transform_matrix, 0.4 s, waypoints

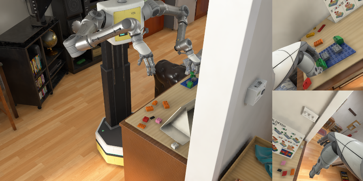R 659 -200 457, 0 0 -100, 100 0 0, 104, tips 9 -10 133, 25 112 135, 7 113 135, -11 113 131. L 364 450 68, -1 -1 -100, -97 -23 1, 25, tips 15 -28 134, 25 -69 135, 8 -69 135, -11 -47 60. Base. Camera 1718 -912 1187, -70 43 -57, 53 85 -2
right matrix: 0.000 1.000 -0.002 0.659 1.000 0.000 -0.001 -0.200 -0.001 -0.002 -1.000 0.457; gripper: 0.104; thumb: 0.009 -0.010 0.133; index: 0.025 0.112 0.135; middle: 0.007 0.113 0.135; ring: -0.011 0.113 0.131
left matrix: 0.234 -0.972 -0.007 0.364 -0.972 -0.234 -0.009 0.450 0.007 0.009 -1.000 0.068; gripper: 0.025; thumb: 0.015 -0.028 0.134; index: 0.025 -0.069 0.135; middle: 0.008 -0.069 0.135; ring: -0.011 -0.047 0.060
base: 0.000 0.000 0.000

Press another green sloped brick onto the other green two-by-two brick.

right matrix: -0.001 1.000 -0.002 0.659 1.000 0.001 -0.001 -0.200 -0.001 -0.002 -1.000 0.457
left matrix: 0.221 -0.975 -0.006 0.367 -0.975 -0.221 0.004 0.452 -0.005 0.005 -1.000 0.066; gripper: 0.010; thumb: 0.018 -0.061 0.122; index: 0.023 -0.052 0.129; middle: 0.006 -0.052 0.127; ring: -0.011 -0.046 0.060
